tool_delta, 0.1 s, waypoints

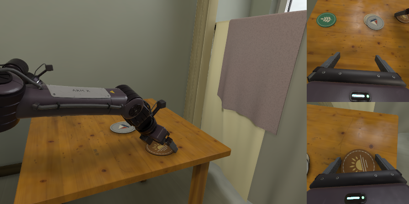R 58 369 655, 46 74 49, 73 0 -69, 107. L -365 294 762, 57 77 29, 45 0 -89, 110. Camera 384, 2 30 95, 100 -6 0

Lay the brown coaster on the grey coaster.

R512493486500499500495 L500500500500499500500
